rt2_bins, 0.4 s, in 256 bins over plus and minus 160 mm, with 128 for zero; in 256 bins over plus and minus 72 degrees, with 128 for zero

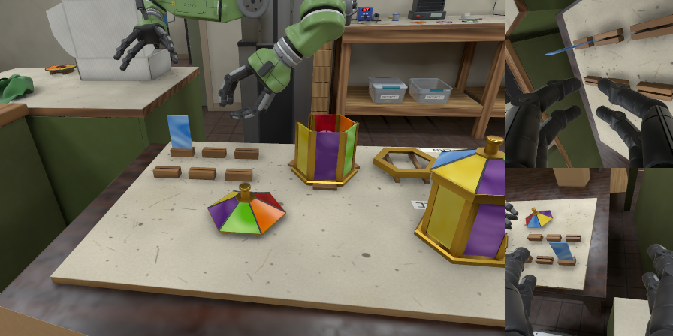R 309 -316 241, 85 17 -50, 15 -99 -9, 126, tips 18 -74 147, 18 74 147, -18 74 147, -18 -74 147. L 496 -41 167, 0 -73 -69, 27 66 -70, 18, tips 18 17 147, 18 -17 147, -18 -17 147, -18 17 147. Base. Camera 1193 120 395, -87 -15 -48, -15 99 -4

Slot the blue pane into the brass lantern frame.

0 128 128 128 128 128 128 0 128 128 128 128 128 128 128 128 128 128 128 128 115 74 132 140 86 84 219 128 128 128 128 128 128 128 128 128 128 128 128 128 128 128
